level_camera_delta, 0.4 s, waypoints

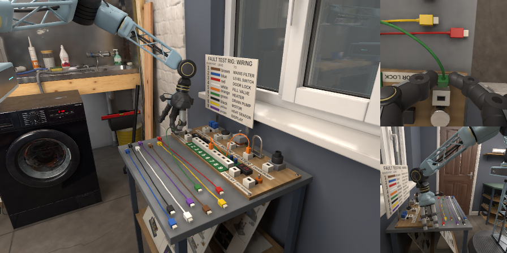R -79 399 1003, -22 97 -11, -47 0 88, 12, tips 0 -20 176, 30 114 166, 0 16 178, -30 105 170. Base. Camera 447, -1 36 93, 100 2 0

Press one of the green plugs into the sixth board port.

R511486506515500471488t500504499i500500500m500495498r500500500 B500500500
